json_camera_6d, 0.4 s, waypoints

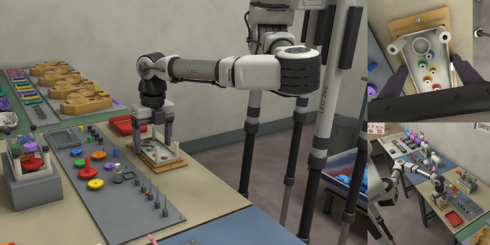R -87 62 999, -3 93 38, 85 -17 49, 83. Base. Camera 457, 3 -93 -38
{"arm": {"position": [-0.087, 0.062, 0.999], "rotation": [-0.521, -0.337, 0.784, 0.853, -0.174, 0.492], "gripper": 0.083}, "base": [0.000, 0.000, 0.000]}

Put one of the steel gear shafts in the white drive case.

{"arm": {"position": [-0.087, 0.032, 0.978], "rotation": [-0.521, -0.337, 0.784, 0.853, -0.176, 0.491], "gripper": 0.082}, "base": [0.000, 0.000, 0.000]}
